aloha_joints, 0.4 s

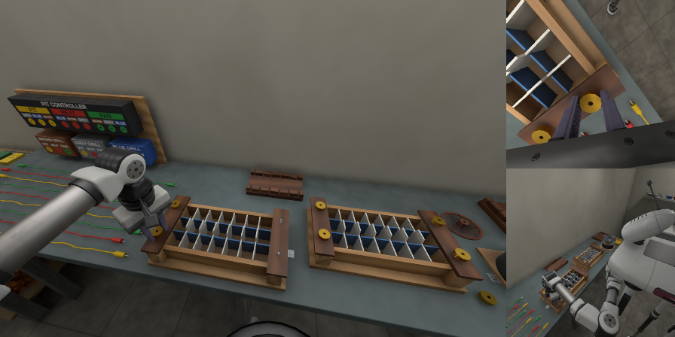R joints -113 100 81 120 77 93 -73, 495 326 956, 0 1 -100, -91 42 0, 29. Torso joints 607. Base. Camera 254 16 1410, 77 15 -63, 19 -98 0
[-1.969, 1.748, 1.418, 2.087, 1.347, 1.616, -1.268, 0.26, 0.607, 0.000, 0.000, 0.000]

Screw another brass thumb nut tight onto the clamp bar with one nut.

[-1.956, 1.681, 1.380, 2.086, 1.385, 1.686, -0.369, 0.00, 0.606, 0.000, 0.000, 0.000]
